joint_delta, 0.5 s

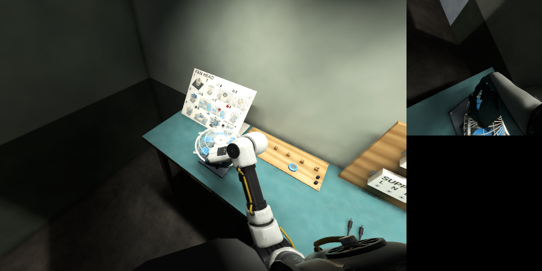R joints 7 7 122 34 -97 -55, 428 -179 123, 21 -10 -97, 42 91 0, 2, tips 17 34 106, 18 58 107, 6 44 67, -10 41 59, -22 41 54. Torso joints 430. Base. Head -15 46. Camera 70 -24 708, 67 -18 -72, -26 -97 0

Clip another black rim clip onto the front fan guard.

R495506492504513496498t502517490i504483489m500500498r500501499l500501498 B500500500 E500500
